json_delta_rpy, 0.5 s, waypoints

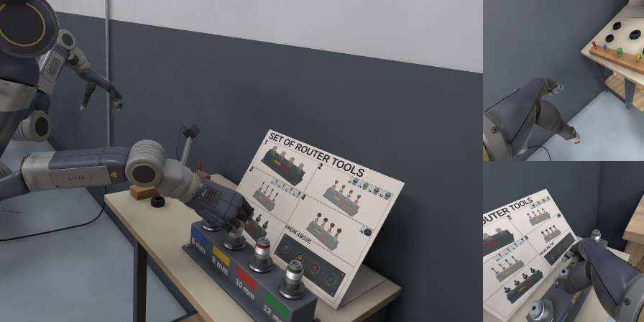R 435 -385 154, 68 29 -67, 40 -92 0, 23, tips 15 21 124, 15 73 125, 6 43 74, -10 40 65, -21 39 59. L 383 339 219, 0 0 -100, -98 19 0, 96, tips 15 12 123, 21 -106 124, 4 -106 125, -13 -107 122, -28 -104 102. Base. Camera -28 -929 529, 61 72 -34, 78 -61 11

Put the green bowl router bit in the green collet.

{"right": {"position": {"x": -4.0, "y": 45.6, "z": 51.5}, "rotation": {"roll": -5.2, "pitch": 11.7, "yaw": 20.3}, "thumb": {"thumb_x": 0.2, "thumb_y": -0.7, "thumb_z": 0.0}, "index": {"index_x": -0.3, "index_y": 0.3, "index_z": 0.0}, "middle": {"middle_x": -0.1, "middle_y": 0.3, "middle_z": -0.5}, "ring": {"ring_x": 0.0, "ring_y": 0.1, "ring_z": 0.8}, "little": {"little_x": -0.2, "little_y": 0.0, "little_z": -0.6}}, "left": {"position": {"x": 0.2, "y": -0.2, "z": -0.1}, "rotation": {"roll": -0.1, "pitch": 0.0, "yaw": 0.0}}, "base": {"forward": 0.1, "left": 0.0, "turn_left": 0.0}}
